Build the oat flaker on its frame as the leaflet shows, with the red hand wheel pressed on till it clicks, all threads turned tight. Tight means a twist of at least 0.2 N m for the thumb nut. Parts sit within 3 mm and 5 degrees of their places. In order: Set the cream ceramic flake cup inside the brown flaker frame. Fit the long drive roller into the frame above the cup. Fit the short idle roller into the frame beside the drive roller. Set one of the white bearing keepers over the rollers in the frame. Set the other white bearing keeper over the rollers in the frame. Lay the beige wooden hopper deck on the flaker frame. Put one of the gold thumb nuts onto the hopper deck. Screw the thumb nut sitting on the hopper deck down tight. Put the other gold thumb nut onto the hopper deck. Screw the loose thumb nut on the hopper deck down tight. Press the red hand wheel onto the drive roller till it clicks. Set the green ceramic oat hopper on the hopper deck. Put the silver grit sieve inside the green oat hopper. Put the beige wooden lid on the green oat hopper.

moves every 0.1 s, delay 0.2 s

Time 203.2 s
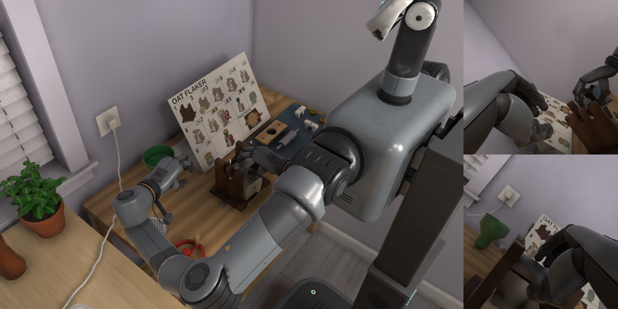C543 R509734485449575543442434547037t517520623i526573625m506573624r487540566e638708461 L462707449533574558464567435020t517472623i525435625m506435624r487460566e486667341

R517472496499501498500 L500500500
R529485499497500496500
R541500502495500494500
R545509509494500493500
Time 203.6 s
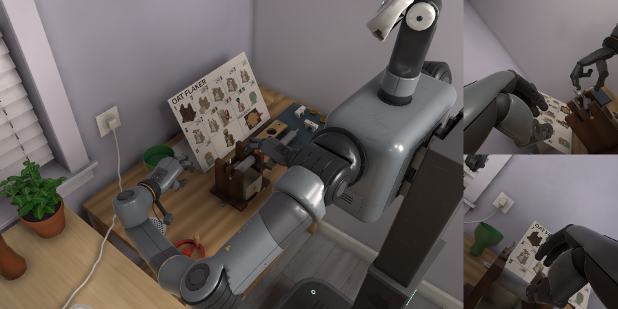C543 R517721482451577542441436549042t517518623i526576625m506576624r487540566e646704455 L462708449533574558464567435020t517472623i525435625m506435624r487460566e486667341

R544512517494500493500
R539513525494500493500 L500500501
R533514532494500492500
R529515537494501492500e520483522
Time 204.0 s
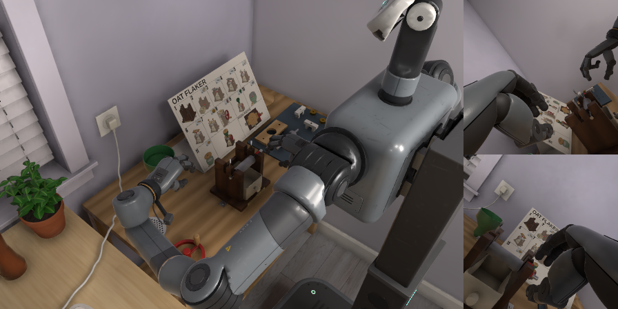C543 R536726487459585534435447554042t517518623i526576625m506576624r487540566e662694457 L462707449533574558464567435020t517472623i525435625m506435624r487460566e486667341

R527515540494501493500e516484528 L500500500
R524514543495500493500e513485532
R520514544495500492500e508486536
R515514546494501492500e503487541
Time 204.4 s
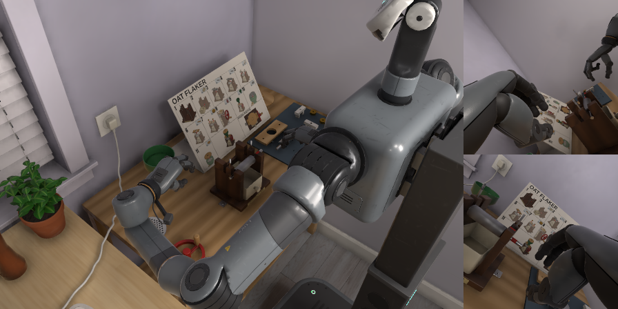C543 R549733503469592526430460559042t517518623i526576625m506576624r487540566e670686469 L462707449533574558464567435020t517472623i525435625m506435624r487460566e486667341

R511513548494501493500e499486545
R505513549494500493500
R501512549495500493500
R496510547495501493500
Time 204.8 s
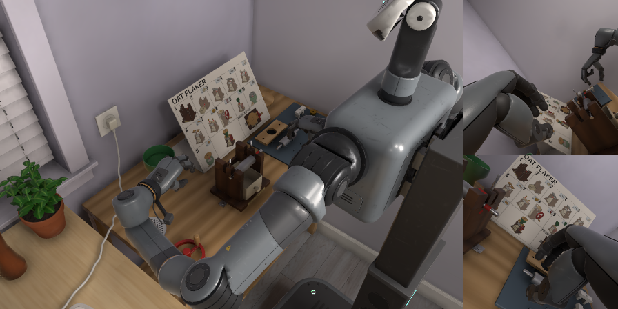C543 R556739523479596517426473561042t517518623i526576625m506576624r487540566e670680488 L462707449533574558464567435020t517472623i525435625m506435624r487460566e486667341

R493508542495501494500
R493506532497500495500
R495503522498500497500
R498501511
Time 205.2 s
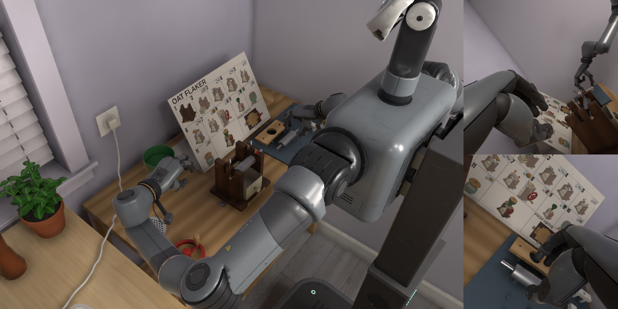C543 R554743543488599510424485563042t517518623i526576625m506576624r487540566e663676505 L462707449533574558464567435020t517472623i525435625m506435624r487460566e486667341

R500500503
hold
hold
hold
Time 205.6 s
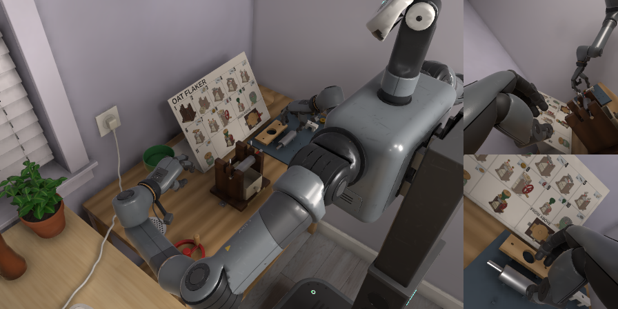C543 R554744547490599509424487563042t517518623i526576625m506576624r487540566e661676507 L462707449533574558464567435020t517472623i525435625m506435624r487460566e486667341

hold
hold
R499500499
hold
hold
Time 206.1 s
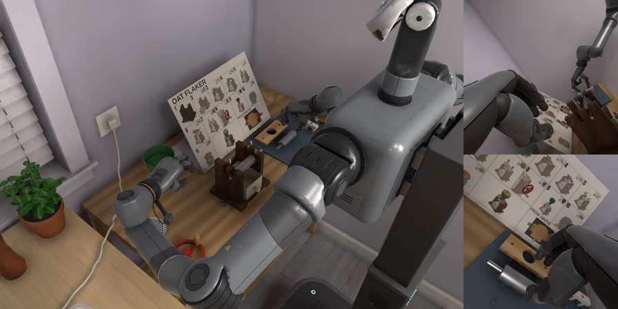C543 R553744546490599509424487563042t517518623i526576625m506576624r487540566e661676507 L462707449533574558464567435020t517472623i525435625m506435624r487460566e486667341

hold
R498511501
R497521503
R497526503
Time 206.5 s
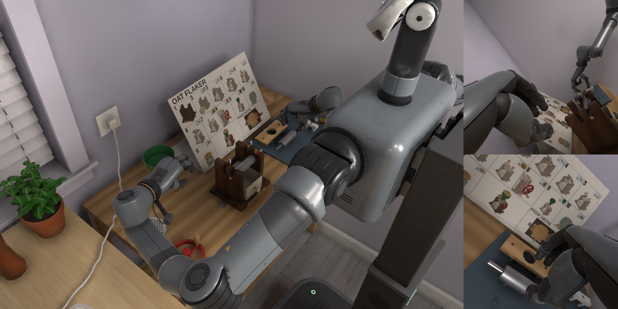C543 R553746546490599509424487563042t517518623i526576625m506576624r487540566e661677506 L462707449533574558464567435020t517472623i525435625m506435624r487460566e486667341

R497528503
R498526503
R498521502499500500500
R498516501
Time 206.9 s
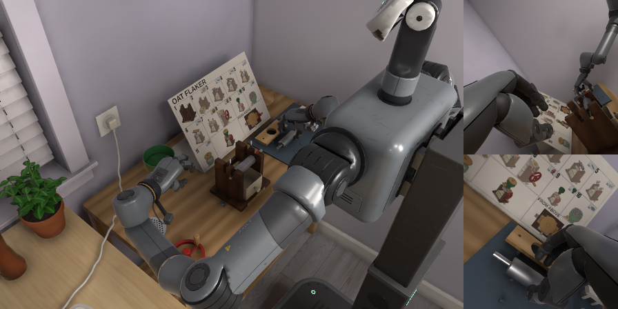C543 R552757548490599509424487563042t517518623i526576625m506576624r487540566e656684503 L462707449533574558464567435020t517472623i525435625m506435624r487460566e486667341

R499512500500500500500
R500506500
R500502500
Rt500499501
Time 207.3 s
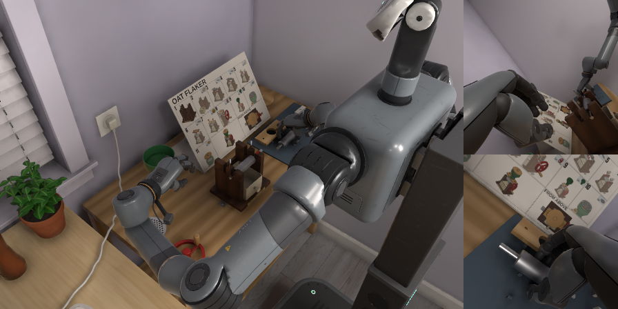C543 R551762548490599508424487563042t516518623i526576625m506576624r487540566e654687502 L462707449533574558464567435020t517472623i525435625m506435624r487460566e486667341

Rt500502501i500498500m500497500
Rt500508500i499492500m500492500
Rt500512500i499488500m500488500
Rt501510500i499492500m500492500
Rt501509498i500498499m500497499
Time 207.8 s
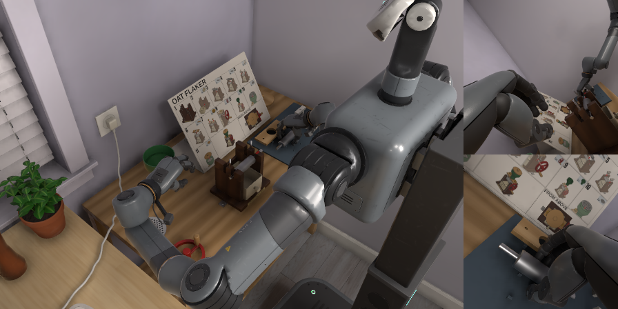C543 R551762548491599508424488563035t516520624i526571625m506571625r487540566e654687502 L462707449533574558464567435020t517472623i525435625m506435624r487460566e486667341

Rt502519494i500493497m500493496r500500497
Rt504531488i499487496m500487494
Rt504532487i499485495m500485493r500500497
Rt504532487i499483495m500483493r500500497
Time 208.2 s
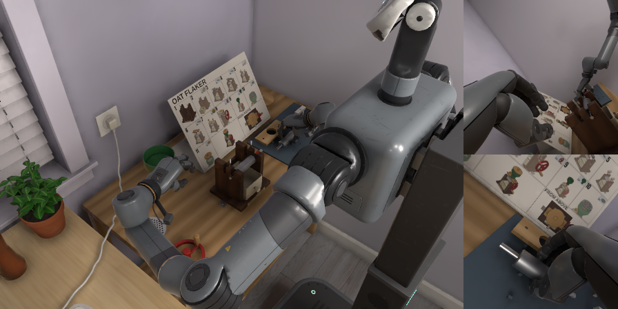C543 R551763548491599508424488563024t516527623i525567624m506567624r487540565e654687502 L462707449533574558464567435020t517472623i525435625m506435624r487460566e486667341

Rr500500497
Rr500500497
Rt504532487r500500497
hold
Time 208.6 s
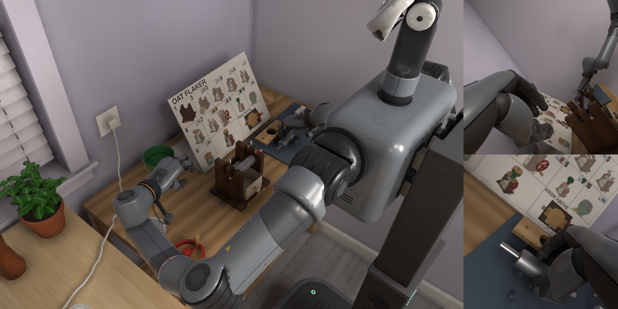C543 R551763548491599508424488563022t516528623i525567624m506567624r487540561e654687502 L462707449533574558464567435020t517472623i525435625m506435624r487460566e486667341

R500498500
R499490500r500501498e503492506
R498479501
R496470501500500499500
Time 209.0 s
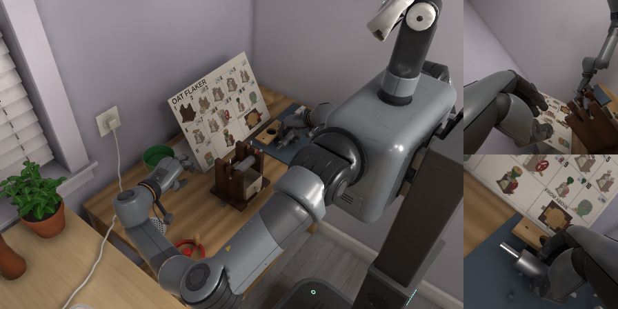C543 R551763548491599508424488563023t516528623i525567624m506567624r487540558e655686503 L462707449533574558464567435020t517472623i525435625m506435624r487460566e486667341

R492465500499500498500r500502499
R482461501496500496500
R473459502494500493500
R467457501494500492500
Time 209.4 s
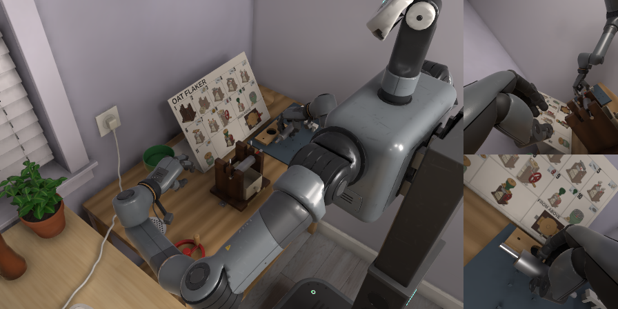C543 R549750548493600506424490564023t516528623i525567624m506567624r486542556e654679511 L462707449533574558464567435020t517472623i525435625m506435624r487460566e486667341

R465458499493500491500
R463461494492500490500
R461465488491500489500
R460473481490500488500
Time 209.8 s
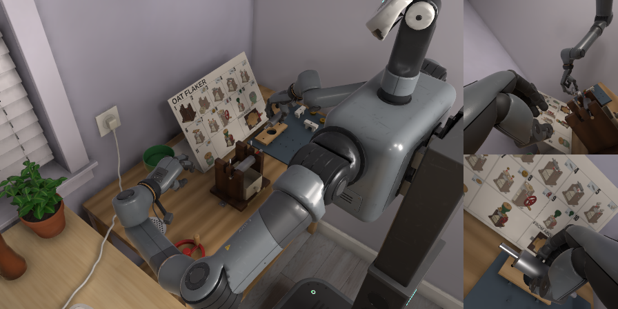C543 R535733548505600496423507564023t516528623i525567624m506567624r486543556e638675524 L462707449533574558464567435020t517472623i525435625m506435624r487460566e486667341

R460479475489500487500
R460487470489500486500
R461492467489500486500
R464496465489500486500
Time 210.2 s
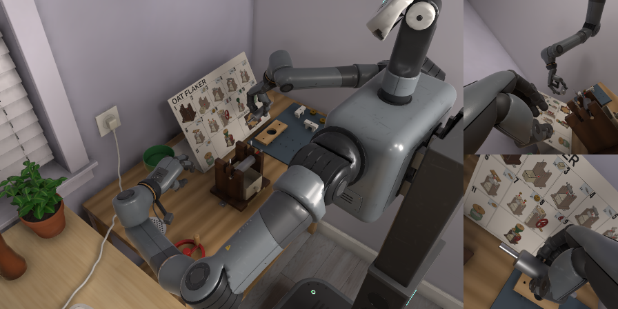C543 R518723539524595480427531561023t516528623i525567624m506567624r486543556e612676529 L462707449533574558464567435020t517472623i525435625m506435624r487460566e486667341

R467498463489500487500
R472499462489500487500
R477500460489500487500
R485500458489500487500
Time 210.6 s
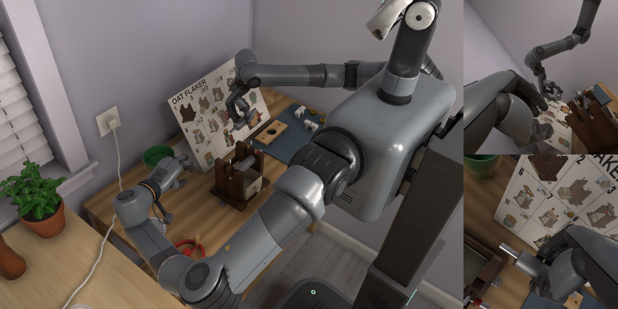C543 R503722523543583465436556553023t516528623i525567624m506567624r486543556e587675525 L462708449533574558464567435020t517472623i525435625m506435624r487460566e486667341

R492500456489500487500e471497485
R499502458490500488500e479494491
R503504463491500490500e486491496
R504509476494501494500e491491500
